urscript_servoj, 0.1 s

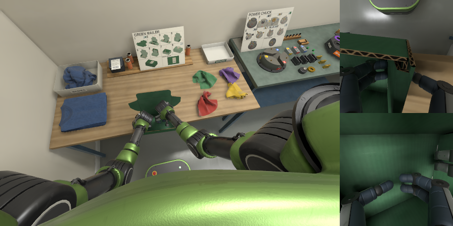R joints -23 12 58 -16 -78 -58, 479 -29 807, 5 39 -92, 6 92 39, 11, tips 0 -14 128, 12 14 130, -12 14 130. L joints -24 5 67 -33 -80 -59, 460 104 806, 11 -13 -98, 8 99 -12, 24, tips 0 19 127, 12 -23 130, -12 -22 130. Torso joints 803. Base. Camera 87 -12 1787, 41 -9 -91, -21 -98 0
servoj([-0.4074, 0.2175, 1.0190, -0.2790, -1.3671, -1.0135]) # right
rq_move(233) # right
set_thumb([0.000, -0.014, 0.128]) # right
set_index([0.012, 0.014, 0.130]) # right
set_middle([-0.012, 0.014, 0.130]) # right
servoj([-0.4227, 0.0858, 1.1729, -0.5841, -1.4046, -1.0344]) # left
rq_move(206) # left
set_thumb([0.000, 0.019, 0.127]) # left
set_index([0.012, -0.023, 0.130]) # left
set_middle([-0.012, -0.022, 0.130]) # left
set_torso([0.803])
set_base([0.000, 0.000, 0.0000])

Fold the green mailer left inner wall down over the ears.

servoj([-0.4018, 0.2271, 0.9729, -0.2727, -1.3287, -1.0139]) # right
rq_move(188) # right
set_thumb([0.000, -0.037, 0.138]) # right
set_index([0.012, 0.014, 0.131]) # right
set_middle([-0.012, 0.014, 0.131]) # right
servoj([-0.3741, 0.0651, 1.2084, -0.5157, -1.3565, -1.0982]) # left
rq_move(239) # left
set_thumb([0.000, 0.006, 0.120]) # left
set_index([0.012, -0.014, 0.127]) # left
set_middle([-0.012, -0.015, 0.128]) # left
set_torso([0.802])
set_base([0.000, 0.000, -0.0001])
